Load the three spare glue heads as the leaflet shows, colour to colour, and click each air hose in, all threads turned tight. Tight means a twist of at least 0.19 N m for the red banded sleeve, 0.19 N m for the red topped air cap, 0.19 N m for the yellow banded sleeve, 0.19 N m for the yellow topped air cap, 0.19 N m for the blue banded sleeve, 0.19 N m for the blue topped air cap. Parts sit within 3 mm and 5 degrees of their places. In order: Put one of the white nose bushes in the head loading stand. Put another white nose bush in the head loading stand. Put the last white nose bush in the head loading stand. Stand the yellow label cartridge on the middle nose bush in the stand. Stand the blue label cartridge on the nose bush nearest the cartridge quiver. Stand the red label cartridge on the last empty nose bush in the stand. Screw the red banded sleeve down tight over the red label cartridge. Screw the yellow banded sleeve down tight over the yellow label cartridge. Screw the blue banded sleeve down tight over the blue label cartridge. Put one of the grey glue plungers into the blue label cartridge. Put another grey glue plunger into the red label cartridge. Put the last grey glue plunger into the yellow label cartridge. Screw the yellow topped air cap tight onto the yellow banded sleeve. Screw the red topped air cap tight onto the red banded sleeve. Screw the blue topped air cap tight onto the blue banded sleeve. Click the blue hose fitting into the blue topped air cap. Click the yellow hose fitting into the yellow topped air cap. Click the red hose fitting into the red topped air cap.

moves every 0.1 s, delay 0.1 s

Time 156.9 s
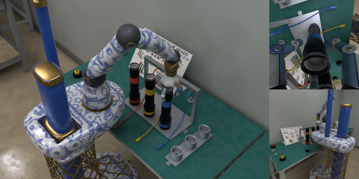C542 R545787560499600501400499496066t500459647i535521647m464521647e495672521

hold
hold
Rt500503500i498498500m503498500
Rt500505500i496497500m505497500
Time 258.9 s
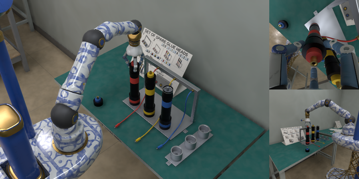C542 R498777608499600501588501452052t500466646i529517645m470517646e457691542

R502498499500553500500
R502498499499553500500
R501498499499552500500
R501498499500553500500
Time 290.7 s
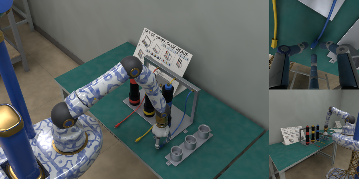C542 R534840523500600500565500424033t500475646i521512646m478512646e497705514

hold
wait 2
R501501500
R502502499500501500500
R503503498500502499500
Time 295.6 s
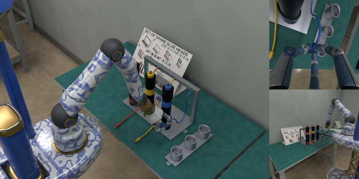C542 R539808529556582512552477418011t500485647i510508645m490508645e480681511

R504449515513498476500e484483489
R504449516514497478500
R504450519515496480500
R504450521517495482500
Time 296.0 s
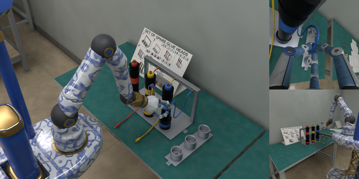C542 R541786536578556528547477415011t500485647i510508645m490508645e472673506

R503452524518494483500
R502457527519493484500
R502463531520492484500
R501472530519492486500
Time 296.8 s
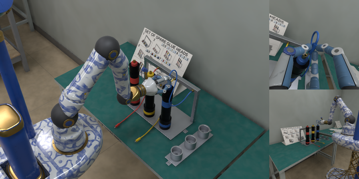C542 R541757557583503556556499417011t500485647i510508645m490508644e475675505

R500500502502499498500
hold
hold
R501501500
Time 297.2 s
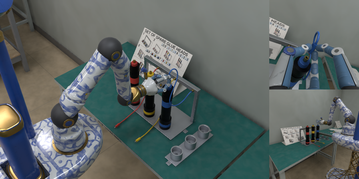C542 R541757558582500558558500418011t500485647i510508645m490508644e478678507

R502502500
R502503500
R501504500
R500505500
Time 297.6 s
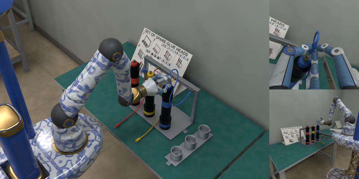C542 R542758558582500558558500418011t500485647i510508645m490508644e479679507

R500506500
R500506500
R500506500
R500506500
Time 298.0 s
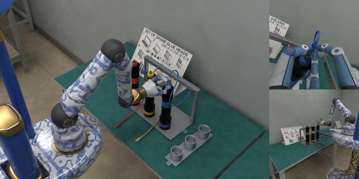C542 R542761558582500558558500418011t500485647i510508645m490508644e481681508

R500506500
R500506500
R501504501
R501503501
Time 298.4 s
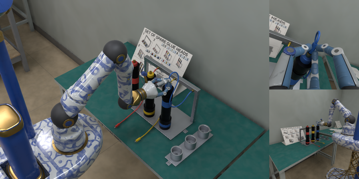C542 R542763558582499558558500418010t500485646i510508645m491508644e482683509

R500499500
hold
R501499500
hold
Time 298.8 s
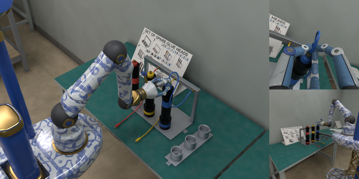C542 R542763558582500558558500418010t500485646i509508645m491508644e482683509

hold
hold
R501499501
Rt500503498i501498499m498498500
Rt500497500i506501501m494501502
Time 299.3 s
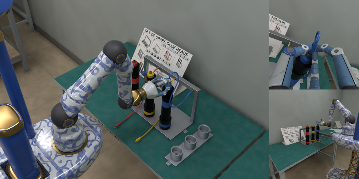C542 R542762558582500558558500418010t500485646i509508645m491508644e482682509

Rt500494500i509503502m491502503
Rt500494500i509503502m491503502
Rt500495500i507502501m491502502
Rt500498500i503501500
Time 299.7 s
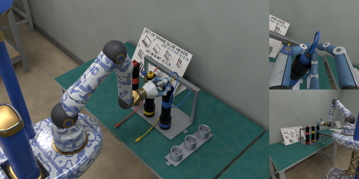C542 R542762558582500558558500418022t500480646i516510646m485510646e482682509

Ri501500500m495501501
Rm497500501
R500500500498500503500
R500499500496500506500
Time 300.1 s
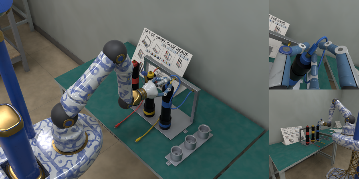C542 R542762558582500558558500418029t500478646i519511646m480512647e482682509

R500498501494500510500
R501497501491500514500m499499500
R501496501488500518500m499498500
R502496501486500521500m500498500
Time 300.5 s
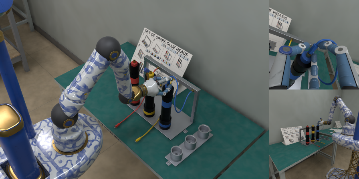C542 R542762559581516557558500418029t500478646i519511646m479512647e474674505

R502496501485500523500m502499499
R502496502484500523500
R502496502484500523500
R502497502484500524500m501500500
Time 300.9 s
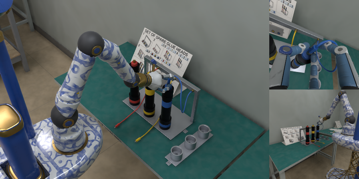C542 R543762559571551550558500418028t500478646i519510646m480510647e460665497

R502498502485500524500
R502499503485500524500i500501501
R503500503484501524500
R504500502484501523500i501501501
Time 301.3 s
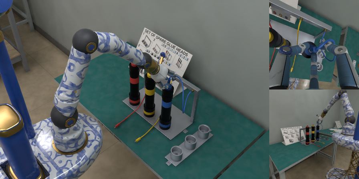C542 R543761560548580535558500418027t500478646i518511646m481510646e457664501

R504501502485500522500
R504501502485500522500i501500500
R503502502486500520500
R502503501488500517500i501499500
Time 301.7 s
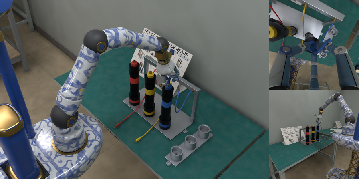C542 R543761560519597514558500418027t500478646i518511647m481510647e466672511

R502503500492500513500
R502503500495500508500
R500502500497500504500
hold
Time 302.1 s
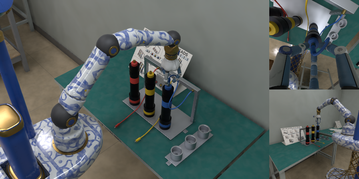C542 R544762560501600501558500418027t500478646i519511647m481510647e476681517

R500501500
hold
hold
hold
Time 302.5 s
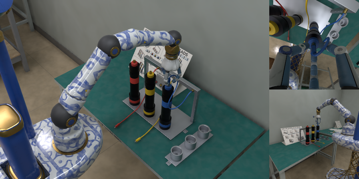C542 R543762560500600500558500418027t500478646i519510647m481510647e476682518

hold
R501501500
hold
R500500500
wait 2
R500499500t500504500i495498500m504498500
R499497500
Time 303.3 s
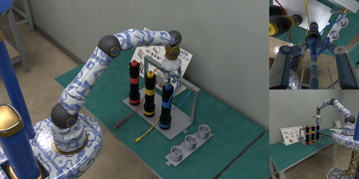C542 R544762560500600500558500418027t500478646i519510647m481510647e476683518

R498495499t500504500i495497500m504498500
R497495499t500504500i495497499m505498500
R498496500t500504500i495497500m504498500
Rt500504500i495497500m504498500
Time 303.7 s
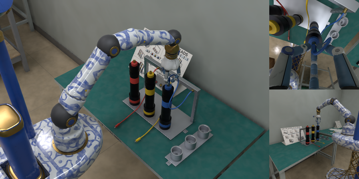C542 R543761560500600500558500418017t500483646i514508647m486508647e476682517

Rt500504500i500500499m505497500
Rt500505500i501500499
Rt500499500
R500501500t500504497i491494496m506496496
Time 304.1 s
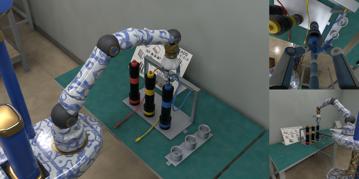C542 R543760560500600500558500418011t500487647i513508647m490506647e475682517

R500503500t500508496i486491494m510493493
R500505500t500510496i485491493m512493493
R500506500t500510496i485491493m512493493
R500508500t500511495i484491491m514492492
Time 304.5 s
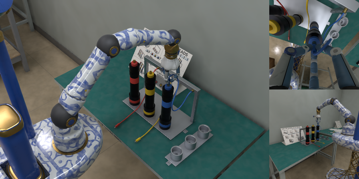C542 R543761560500600500558500418008t500487646i510506647m491505646e476682517

R500510500t500512494i483490490m515491490
R500512500t500513494i482489489m516491490
R500514500
R500516500
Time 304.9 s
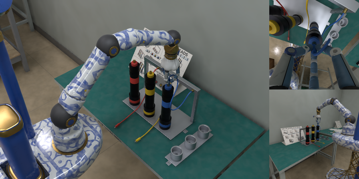C542 R543762560501600500558500418007t500488646i510506646m491505646e476682517

R500517501
R501500501500500501500
R501499501
R500501501
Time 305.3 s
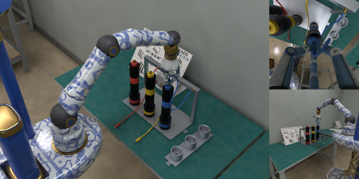C542 R543761560500600501558500418007t500487646i510506646m490505646e476682517

hold
hold
hold
hold
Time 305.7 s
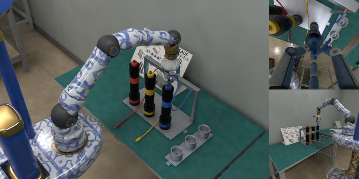C542 R543761560500600501558500418007t500487647i509506646m490505646e476682517

hold
R499498501
R499495501
hold
hold
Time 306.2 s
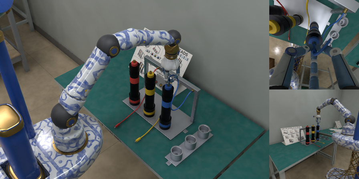C542 R543761560500600500558500418008t500488647i510507647m490505646e475681517

hold
Rt500513493
R500497500t500507495i490493493m510494493
R500498500t500495499i503500498m497502498
Rt500488500i512506500m489507500
R499494500t500487500i513507500m487508500
R499490500t500490501i513507501m489507501
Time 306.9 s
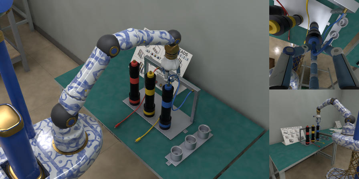C542 R543761560500600501558500418015t500483646i512508646m487507645e475681517

R500483500t500496500i510505500m495503500
R500476500499500500500i507503500m499501500
R496471496
R490470491500499500500i502500500
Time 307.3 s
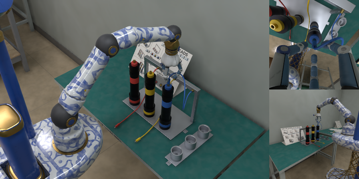C542 R543754560500600500558500418039t500474646i525515646m477513646e474680516

R481478484500498500500i499499500
R473491478500496500500i497498500
R468510476499495501500i496498500
R467527476499495501500
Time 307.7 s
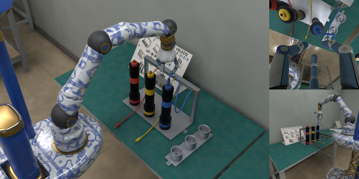C542 R535745554501600501560500420039t500474646i526515646m477513646e466672510

R471541480499496501500i498499500
R475550485500497500500
R480554489500498500500
R482556490500498500500
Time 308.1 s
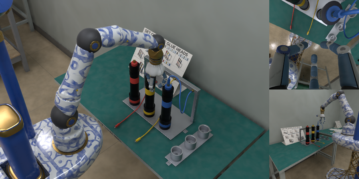C542 R523761545500600500565500424037t500474646i523513646m477513646e459667505

R483557490
R483557490
R483557491
R484557492500499500500
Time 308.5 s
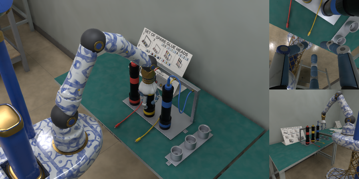C542 R516786541500600500566500425036t500474646i523513646m478513646e463670509

R485557492
R486557492
R487558492
R488558493
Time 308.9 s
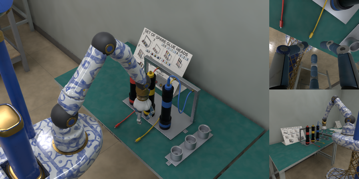C542 R509811537500600499567500426036t500474646i523513646m478513646e473679516

R491551495
R493544496
R496531497
R498519498
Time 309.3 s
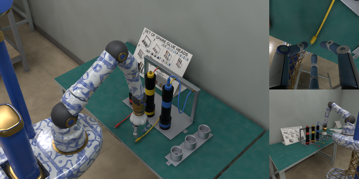C542 R505834535500600499567500426036t500474646i523513646m478513646e484693523

R499509499
hold
hold
hold
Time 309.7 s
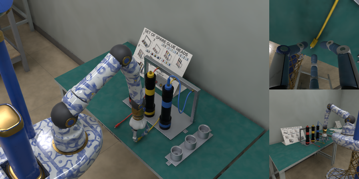C542 R505839534500600500567500426036t500474646i523513646m478513646e486697523

R501501500500499500500
R502503500
R502504499
R502504499
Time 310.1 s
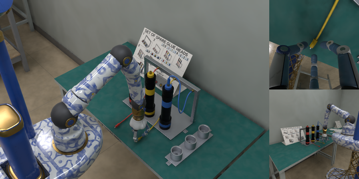C542 R505840534500600500568500426036t500474646i523513646m478513646e487698523

R502505499
R502505500
R501505500
R500505500
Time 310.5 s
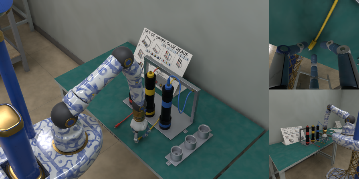C542 R506842534500600500568500426036t500474646i523513646m478513646e488700524

R500506500
R500506500
R500505500
R500505500
